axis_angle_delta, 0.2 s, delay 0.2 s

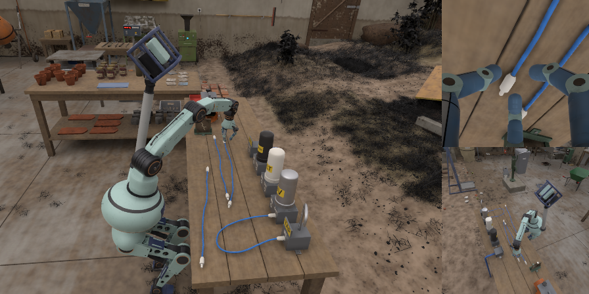R 455 453 61, -6 5 -100, -100 4 6, 37, tips 0 -26 147, 23 13 147, -23 13 147. Base. Camera 155 -1310 1015, 13 86 -50, 99 -12 4

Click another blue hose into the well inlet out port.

position: 0.1 0.6 -0.2; rotation: 0.14 -0.02 0.99 3.5; gripper: 3.7; thumb: 0.0 0.0 0.0; index: 0.0 0.1 0.0; middle: -0.1 0.0 0.0
base: 0.0 0.0 0.0
